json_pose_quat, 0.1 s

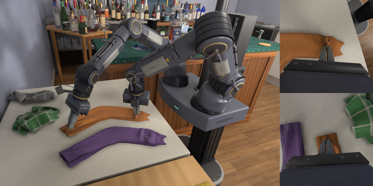R 690 39 806, 42 14 -90, 31 -95 0, 3. L 397 46 805, -12 -18 -98, -83 56 0, 3. Base. Camera 685 681 1301, -37 -79 -49, -91 40 4
{"right": {"position": [0.690, 0.039, 0.806], "rotation": [0.035, -0.962, -0.153, -0.224], "gripper": 0.003}, "left": {"position": [0.397, 0.046, 0.805], "rotation": [0.094, 0.468, -0.877, 0.052], "gripper": 0.003}, "base": [0.000, 0.000, 0.000]}

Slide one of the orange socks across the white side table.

{"right": {"position": [0.690, 0.045, 0.805], "rotation": [0.035, -0.962, -0.153, -0.223], "gripper": 0.004}, "left": {"position": [0.398, 0.050, 0.804], "rotation": [0.093, 0.468, -0.877, 0.051], "gripper": 0.000}}
